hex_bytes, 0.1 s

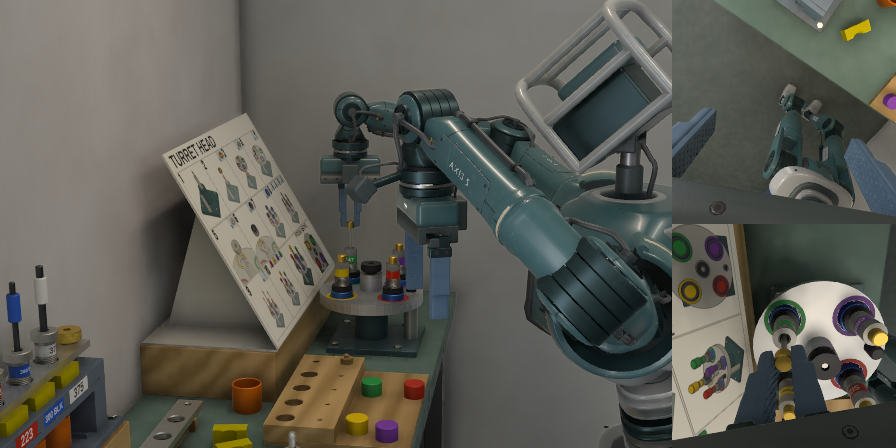R 22 466 2007, -1 100 0, 100 1 -1, 14. L 102 376 1234, 0 100 0, -16 0 99, 110. Base. Camera 1670, 0 23 97, 100 1 0

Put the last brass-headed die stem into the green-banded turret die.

7FD7FE87E800800800ECD800800800800800800000800800800
